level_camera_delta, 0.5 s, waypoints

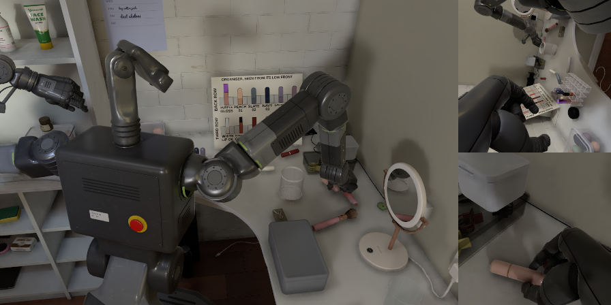R 378 838 968, -15 91 37, 93 0 37, 8, tips 15 30 124, 15 62 125, 6 44 73, -10 40 65, -21 39 59. L -466 510 956, 25 80 54, -95 10 29, 20, tips 15 -22 125, 16 -71 126, 6 -43 74, -10 -40 66, -21 -39 59. Base. Camera 862, 0 58 82, 100 1 0

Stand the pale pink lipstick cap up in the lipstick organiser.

R491466523493499497497t500502500i500499500m500500500r500500500l500500500 L499500500500500500501t500500500i500500500m500500500r500500499l500500500 B500500500
